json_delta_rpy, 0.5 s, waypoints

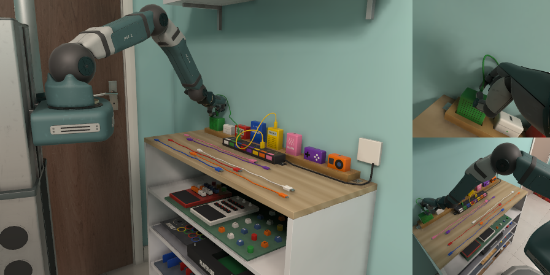R 645 493 90, 20 52 -83, 91 22 36, 2, tips 17 34 106, 18 57 108, 6 45 63. Base. Camera 89 -1000 376, 31 92 -24, 95 -32 1

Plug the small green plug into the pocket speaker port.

{"arm": {"position": {"x": 0.3, "y": 2.8, "z": 3.5}, "rotation": {"roll": 2.1, "pitch": 0.8, "yaw": -1.0}, "grip": 0.00, "thumb": {"thumb_x": 2.9, "thumb_y": 21.9, "thumb_z": -14.0}, "index": {"index_x": 5.0, "index_y": -21.0, "index_z": -16.0}, "middle": {"middle_x": 0.0, "middle_y": 0.0, "middle_z": 0.1}}}
